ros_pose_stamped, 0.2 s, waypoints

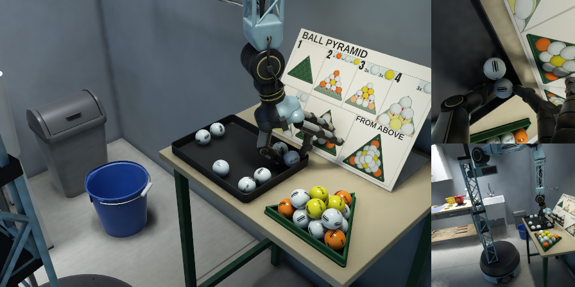R 530 -411 40, 20 -21 -96, 68 -67 29, 37, tips 0 -31 176, 30 121 159, 0 30 178, -30 122 159. Camera -353 -852 736, 66 51 -56, 59 -80 -3
pose: {position: {x: 0.5298, y: -0.4106, z: 0.0404}, orientation: {x: 0.913, y: 0.380, z: 0.054, w: 0.136}}
gripper: {position: 0.0374}
thumb: {thumb_x: 0.0000, thumb_y: -0.0310, thumb_z: 0.1760}
index: {index_x: 0.0303, index_y: 0.1215, index_z: 0.1593}
middle: {middle_x: 0.0000, middle_y: 0.0297, middle_z: 0.1779}
ring: {ring_x: -0.0303, ring_y: 0.1219, ring_z: 0.1595}

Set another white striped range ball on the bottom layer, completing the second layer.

pose: {position: {x: 0.5299, y: -0.4108, z: 0.0442}, orientation: {x: 0.914, y: 0.380, z: 0.054, w: 0.136}}
gripper: {position: 0.0218}
thumb: {thumb_x: 0.0000, thumb_y: -0.0247, thumb_z: 0.1740}
index: {index_x: 0.0303, index_y: 0.1136, index_z: 0.1653}
middle: {middle_x: 0.0000, middle_y: 0.0166, middle_z: 0.1743}
ring: {ring_x: -0.0303, ring_y: 0.1144, ring_z: 0.1654}
